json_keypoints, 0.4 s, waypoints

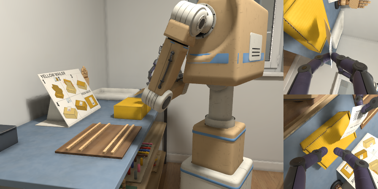R 480 -143 194, 10 54 -84, 15 82 55, 11, tips 0 -14 146, 0 13 146. L 406 -28 182, 85 -41 -35, 39 3 92, 0, tips 0 7 146, 0 -5 146. Base. Camera -329 959 362, 62 -76 -18, -78 -63 -1
{"right": {"points": [468.1, -207.3, 294.6, 478.0, -155.8, 185.5, 482.8, -130.0, 202.6], "thumb": [0.0, -14.5, 145.8], "index": [0.0, 13.4, 146.4]}, "left": {"points": [304.2, 21.1, 223.5, 409.6, -27.4, 191.2, 401.8, -27.9, 172.8], "thumb": [0.0, 7.3, 145.5], "index": [0.0, -4.8, 146.1]}, "base": [0.0, 0.0, 0.000]}

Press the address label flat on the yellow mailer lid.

{"right": {"points": [468.7, -208.3, 294.3, 478.5, -156.8, 185.2, 483.3, -131.1, 202.3], "thumb": [0.0, -14.1, 146.4], "index": [0.0, 13.7, 146.6]}, "left": {"points": [304.7, 19.7, 223.2, 410.1, -28.7, 191.0, 402.4, -29.2, 172.5], "thumb": [0.0, -1.6, 141.5], "index": [0.0, 8.1, 139.3]}, "base": [57.1, -100.8, 0.191]}
